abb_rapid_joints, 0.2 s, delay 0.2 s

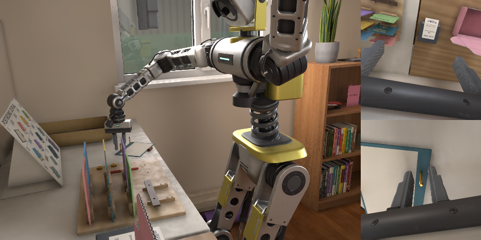R joints 78 62 -110 80 -91 59 -56, 443 -409 26, 0 0 -100, 97 -24 0, 24. L joints -22 141 50 83 -44 107 -148, 391 266 527, 0 0 -100, 0 100 0, 110. Torso joints 448. Base. Camera 494 909 504, -24 -93 -27, -97 26 -4
T_ROB_R: MoveAbsJ [78.2,61.5,-110.2,80.3,-90.5,58.8,-56.4], vmax, fine, tool0;
T_ROB_R: g_MoveTo 24.3;
T_ROB_L: MoveAbsJ [-22.4,140.8,49.8,83.0,-44.2,106.6,-147.8], vmax, fine, tool0;
T_ROB_L: g_MoveTo 110.0;
Set_torso [448.3];
Set_base [0.0,0.0,0.0];

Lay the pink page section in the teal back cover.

T_ROB_R: MoveAbsJ [80.2,63.0,-109.7,82.4,-90.8,61.1,-55.8], vmax, fine, tool0;
T_ROB_R: g_MoveTo 30.1;
T_ROB_L: MoveAbsJ [-22.3,140.7,49.8,83.1,-44.3,106.6,-147.8], vmax, fine, tool0;
